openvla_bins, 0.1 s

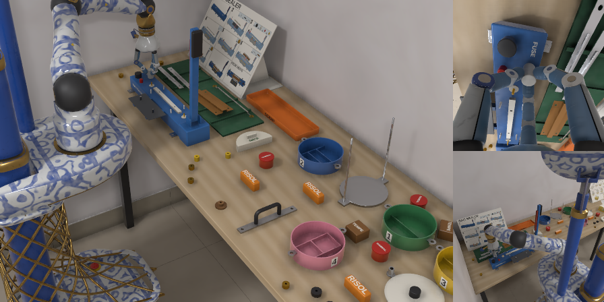R -288 -304 2439, 0 82 57, 98 -11 15, 15, tips 0 -15 146, 14 8 145, -13 7 146. Base. Camera 1245, 0 -82 -58

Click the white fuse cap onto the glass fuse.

128 129 129 128 128 128 1 128 130 126 125 127 126 131 126 126 128 128 128
